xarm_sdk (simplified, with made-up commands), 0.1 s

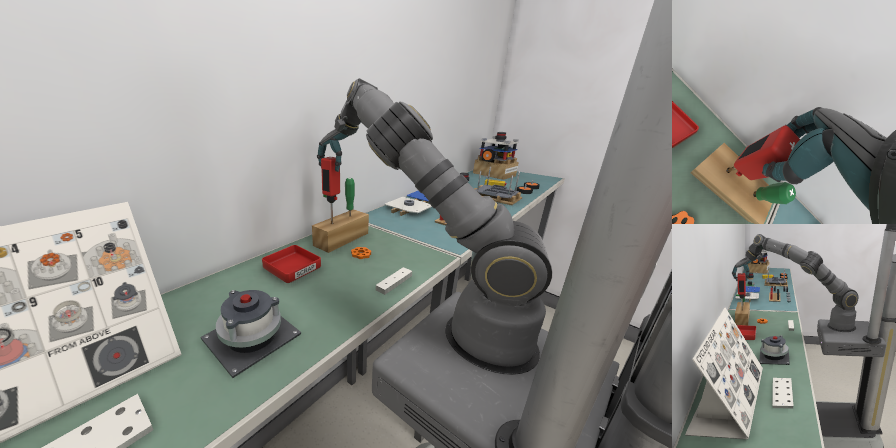R 599 -116 247, -2 0 -100, 100 8 -2, 36, tips 13 15 104, 19 63 105, 3 63 105. Base. Camera -71 489 453, 67 -63 -39, -68 -73 -1
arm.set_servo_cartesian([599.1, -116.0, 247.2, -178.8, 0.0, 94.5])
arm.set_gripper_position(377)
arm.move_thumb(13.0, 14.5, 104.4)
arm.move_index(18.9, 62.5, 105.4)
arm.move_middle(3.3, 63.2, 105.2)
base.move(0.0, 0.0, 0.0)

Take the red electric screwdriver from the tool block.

arm.set_servo_cartesian([586.4, -100.9, 282.8, -178.8, -0.3, 96.8])
arm.set_gripper_position(222)
arm.move_thumb(16.6, 49.6, 91.3)
arm.move_index(17.4, 38.8, 98.1)
arm.move_middle(3.5, 49.4, 101.1)
base.move(0.1, 0.1, 0.0)
